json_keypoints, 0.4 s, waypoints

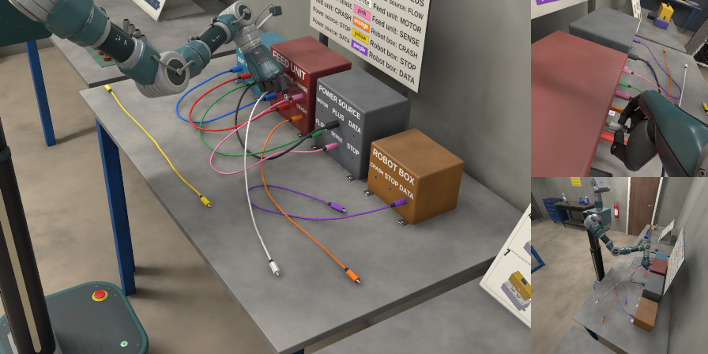R 647 -81 101, 36 3 -93, -7 -100 -6, 2, tips 16 34 106, 19 57 107, 7 46 62, -10 44 56, -22 42 51. Base. Camera -196 -1547 989, 39 72 -57, 88 -48 0
{"arm": {"points": [604.6, -84.6, 213.5, 648.3, -70.2, 102.1, 646.7, -92.0, 100.8], "thumb": [16.3, 34.4, 105.9], "index": [18.5, 56.9, 107.4], "middle": [6.5, 45.7, 62.0], "ring": [-9.9, 43.9, 55.8], "little": [-21.8, 42.1, 50.7]}, "base": [0.0, 0.0, 0.000]}

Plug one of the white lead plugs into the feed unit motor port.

{"arm": {"points": [612.9, -80.7, 216.0, 657.1, -69.0, 104.6, 655.0, -88.8, 103.5], "thumb": [20.2, 51.8, 95.6], "index": [22.4, 40.0, 96.6], "middle": [6.6, 45.3, 61.3], "ring": [-9.9, 42.8, 55.8], "little": [-21.4, 42.1, 50.9]}, "base": [-0.2, 0.0, -0.001]}
